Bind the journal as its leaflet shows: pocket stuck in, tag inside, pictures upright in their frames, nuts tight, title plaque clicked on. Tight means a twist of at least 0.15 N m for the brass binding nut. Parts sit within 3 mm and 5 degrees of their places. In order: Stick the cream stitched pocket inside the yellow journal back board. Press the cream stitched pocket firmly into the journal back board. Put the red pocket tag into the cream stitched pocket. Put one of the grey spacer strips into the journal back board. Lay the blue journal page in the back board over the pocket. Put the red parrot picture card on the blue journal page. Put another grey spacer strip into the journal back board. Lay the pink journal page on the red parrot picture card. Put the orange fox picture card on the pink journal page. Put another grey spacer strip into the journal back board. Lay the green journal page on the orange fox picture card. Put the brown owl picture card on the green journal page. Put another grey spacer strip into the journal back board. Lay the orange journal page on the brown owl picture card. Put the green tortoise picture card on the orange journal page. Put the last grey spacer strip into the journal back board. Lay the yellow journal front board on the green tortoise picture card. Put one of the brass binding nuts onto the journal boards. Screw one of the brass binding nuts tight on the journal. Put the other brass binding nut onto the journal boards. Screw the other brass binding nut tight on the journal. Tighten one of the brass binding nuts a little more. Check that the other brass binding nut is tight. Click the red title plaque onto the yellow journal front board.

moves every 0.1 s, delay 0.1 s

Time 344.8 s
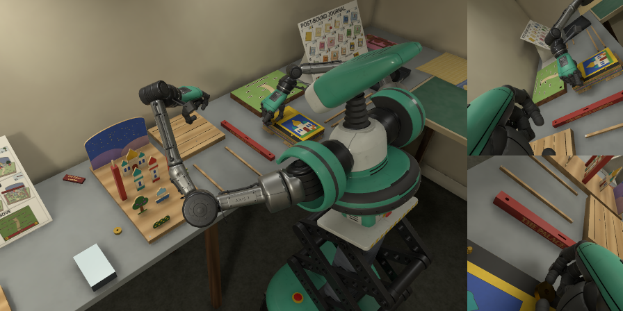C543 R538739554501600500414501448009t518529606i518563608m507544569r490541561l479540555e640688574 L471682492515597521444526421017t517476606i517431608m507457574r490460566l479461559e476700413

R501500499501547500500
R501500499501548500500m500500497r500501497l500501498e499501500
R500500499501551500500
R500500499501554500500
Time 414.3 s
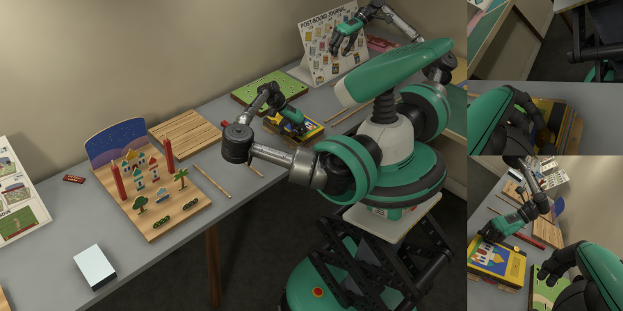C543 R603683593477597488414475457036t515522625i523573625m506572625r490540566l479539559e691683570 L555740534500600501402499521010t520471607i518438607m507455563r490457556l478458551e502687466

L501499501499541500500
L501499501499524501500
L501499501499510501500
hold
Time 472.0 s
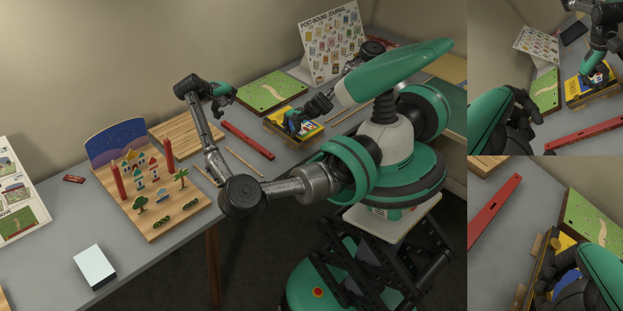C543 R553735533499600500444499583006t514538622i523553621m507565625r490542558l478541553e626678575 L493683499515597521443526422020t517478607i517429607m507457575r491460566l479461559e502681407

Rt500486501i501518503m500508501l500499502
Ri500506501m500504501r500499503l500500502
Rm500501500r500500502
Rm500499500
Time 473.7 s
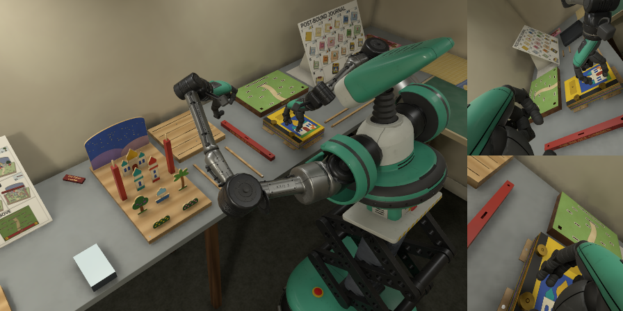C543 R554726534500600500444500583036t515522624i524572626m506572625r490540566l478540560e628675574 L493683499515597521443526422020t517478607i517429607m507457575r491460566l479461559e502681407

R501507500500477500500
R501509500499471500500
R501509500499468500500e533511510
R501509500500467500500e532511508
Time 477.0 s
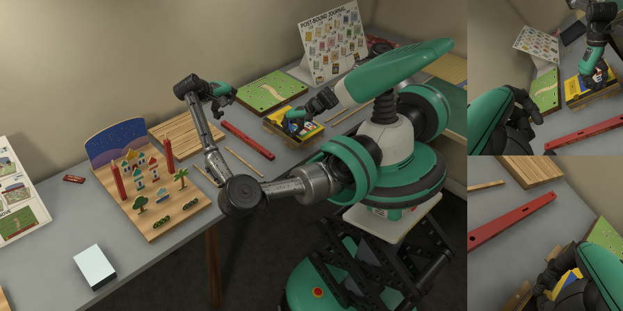C543 R554735532499600499420500560003t511540621i522548622m507567627r490540558l479541553e636681578 L493683499515597521443526422020t517478607i517429607m507457575r491460566l479461559e502680407

Rt508509497i500504502m499485495r499501499l500501499
Rm499485494
Ri500506503r499502499
R503504505500501499500t506512496i500504502m499484494
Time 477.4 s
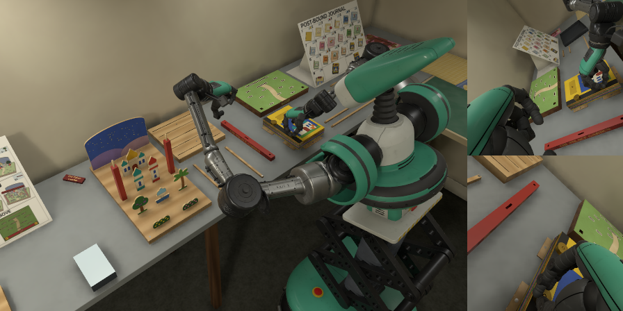C543 R554735533499600500430499572003t512539622i522547621m506567626r490542556l478542551e632680577 L493683499515597521443526422020t517478607i517429607m507457575r491460566l479461559e502680407

Rt503506498i500502501m500492498r500501500
R503503505t500501500i501500500m500500501r500499500
Rt500499500i500501500m500501500
R503504505t500498500i500503500m500502500r500499500
Rt500497500i500504501m500502500
Rt499497500i501504501m500503500
Rt499487501i502517503m500507499r500499504l500499503
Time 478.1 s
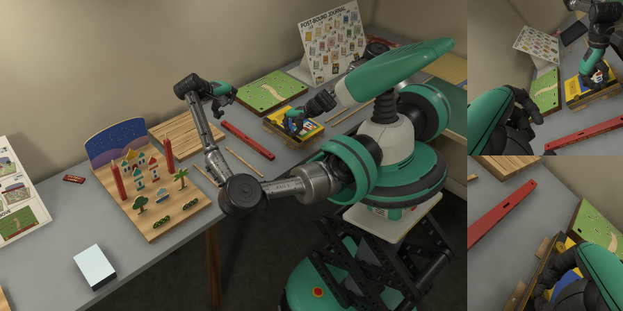C543 R554735534499600500431499572006t514538622i522548621m507569627r490542556l478542551e632680577 L493682499515597521443526422020t517478607i517429607m507457575r491460566l479461559e502680407

Rt500481503i502525504
Rt501479503i502528504m500502499r500499507l501498506
Rt502490501i501528504m500498499l500499503
Rt501499500i500513502r500500504l500500503
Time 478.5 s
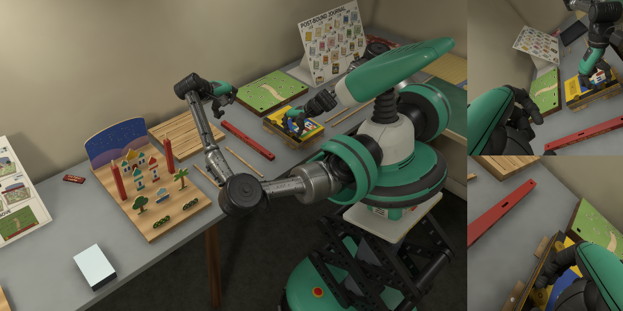C543 R555735534499600500431499572035t514521624i524567624m507575626r490540561l478540555e632680577 L493682499515597521443526422020t517478607i517429607m507457575r491460566l479461559e502680407

R500498500t501503501i499497501r500500502l500500502
R500495499t500503500i500491500m500499500r500500502
R500493499t500502500i500493500
R500494500500499500500l501500501
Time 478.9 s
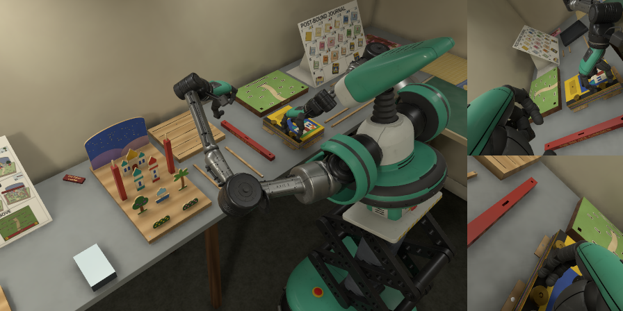C543 R555735534500600500431500572039t515520625i524575626m507573625r490540565l478540558e632680577 L493683499515597521443526422020t517478607i517429607m507457575r491460566l479461559e502680407

R500496500500491500500
R501497500500480500500
R502499500500463500500l500499501
R502500500499450500500e546508508
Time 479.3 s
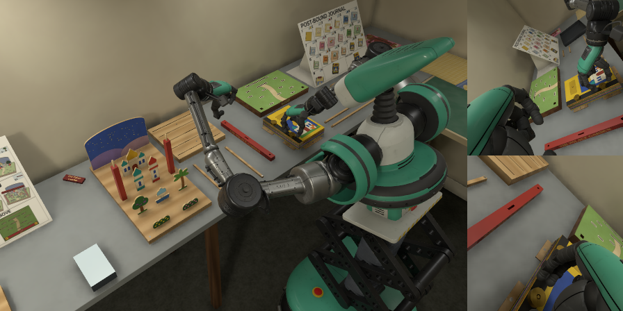C543 R554733534500600500422500563036t515521624i524573625m507573625r490540566l479540559e636680578 L493683499515597521443526422020t517478607i517429607m507457575r491460566l479461559e502680407

R502500500499446500500
R502499501499447500500e532503502
R501499501499453501500
R500499501499461501500
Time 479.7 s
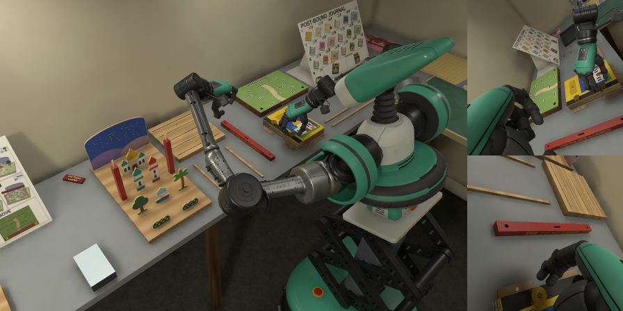C543 R555733534501600500400501497036t515521624i524573625m507573625r490540566l478539560e651683580 L493682499515597521443526422020t517478607i517429607m507457575r491460566l479461559e502680407

R500502500499475501500
R500504500
R500505500500497500500
R500505500
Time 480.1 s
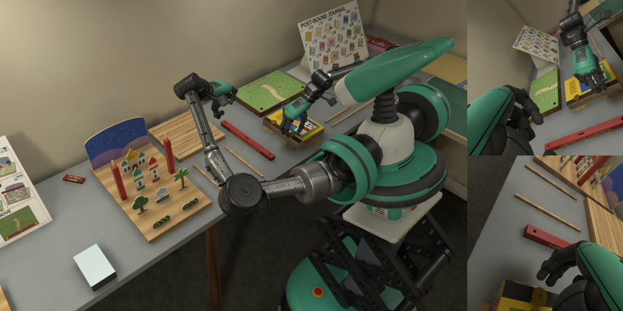C543 R555734534500600500408500460036t515521624i524573625m507573625r490540566l478539560e653686580 L493683499515597521443526422020t517478607i517429607m507457575r491460566l479461559e502680407

R500505499
R500504500
hold
R501501500
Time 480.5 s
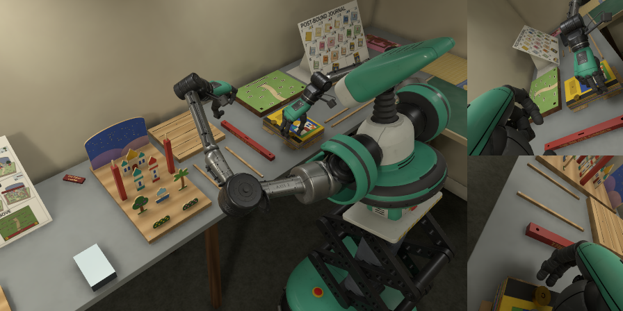C543 R555736534500600500409500459036t515521624i524573625m507573625r490540566l478539560e653686580 L493683499515597521443526422020t517478607i517429607m507457575r491460566l479461559e502680407

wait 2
Ri500498500m500499500
R500500500t500506500i500493500m500493500
Rt500511500i500488500m500488500
R499501500t500511500i500488500m500488500
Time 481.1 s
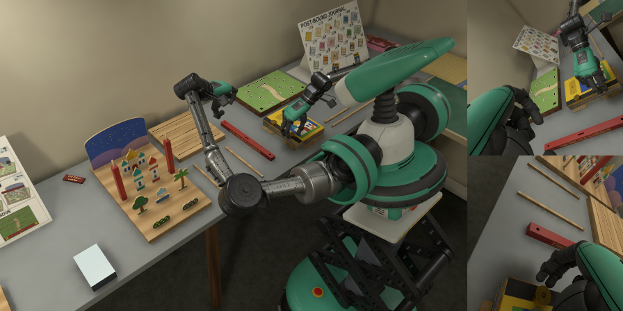C543 R555736534500600500409500459029t515524624i524568626m507568625r490540566l478539560e653686580 L493683499515597521443526422020t517478607i517429607m507457575r491460566l479461559e502680407

Rt500509500i500494500m500500499
Rt500499500m499497499
Rt502514495i499494497m499491496r500500499l500501499
R501502500500501500500t503524490i498488495m499485494r500500497l501500497
R501501500500507500500t504532485i497484493m499480491l501501497e502495500
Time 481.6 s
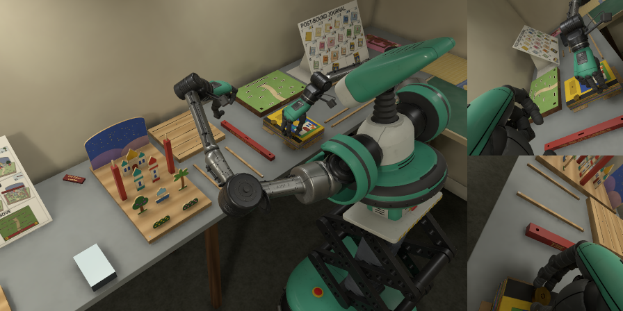C543 R555736534500600500409500459017t515530624i524560625m506566626r490540566l478539560e653686580 L493683499515597521443526422020t517478607i517429607m507457575r491460566l479461559e502680407

R500501501500515500500t505534484m499479490r500500497
R500501501500524500500t506534484m499478490r500500497l501500498
R499501501500531500500m498477489l500500498
R499501502500535500500t508533485r500500497l500500498
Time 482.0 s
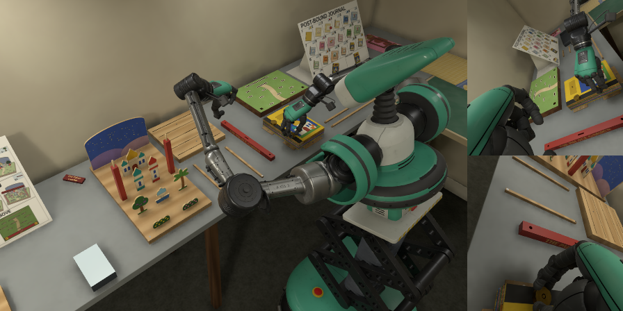C543 R555736534499600500403500476015t512532623i524557624m508567626r490540562l479540556e653684580 L493682499515597521443526422020t517478607i517429607m507457575r491460566l479461559e502680407

R498502504500535499500t504526488i498492497l500500498
R498503506501530500500i499493498m498479491r500501497l500501498e482494498
R499503505501523500500t502521491i499494498l500501498e484494498
R500503505501514500500t502520492i499496499m499481493r500501498l500501498
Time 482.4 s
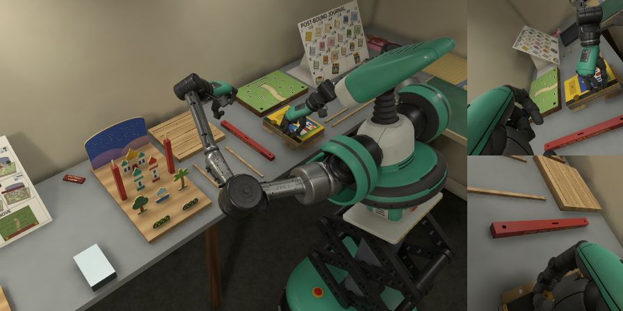C543 R555735532500600499402500519003t517539621i522549622m506565626r490540559l479540553e648682580 L493682499515597521443526422020t517478607i517429607m507457575r491460566l479461559e502680407

Rt502518493i499498499m499482493r500501498
Rt502515494m499484494l500501499
Rt502512496i500499500m500485495r500501499l500501499
Rt502510497i500501501m500487496r499502499
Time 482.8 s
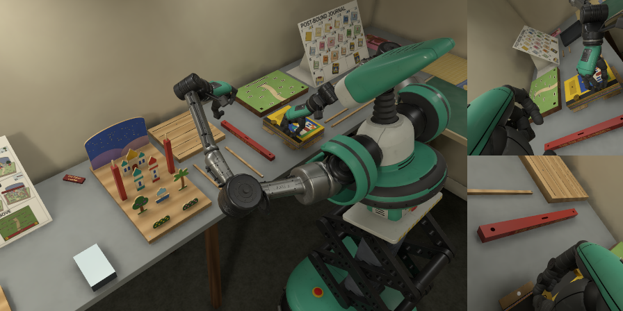C543 R554735533499600500405499530003t516539622i523549622m507565627r490542556l478542551e645681580 L493682499515597521443526422020t517478607i517429607m507457575r491460566l479461559e502680407

Rt501505498m500493497r500501500
R501503505t499500500i500500499m499500500r500499500l500499501
R501502505t499499500i500501500m499501500
R501500505t499498500i500502500m499501500r500499500
R501498505i500502500m499502499
R501495505t499497500i500503500m500502499
R500491505t499488501i501514501m500507498r500499502l501499502
